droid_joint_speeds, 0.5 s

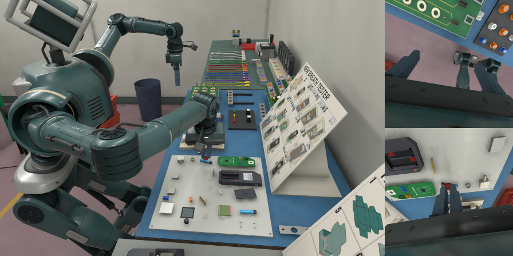R joints 100 46 -100 103 -75 72 -33, 466 -145 57, 2 29 -96, -100 6 0, 6. L joints -26 117 34 112 114 -86 35, 388 343 146, 0 0 -100, 0 -100 0, 110. Torso joints 268. Base. Camera 404 -881 567, 3 87 -49, 100 -6 -5

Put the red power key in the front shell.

[0.00, -0.62, -0.03, -0.13, -0.12, -0.17, 0.66, 0.93, 0.00, 0.00, 0.00, 0.00, 0.00, 0.00, 0.00, 0.00, 0.002, 0.000, 0.000, 0.000]
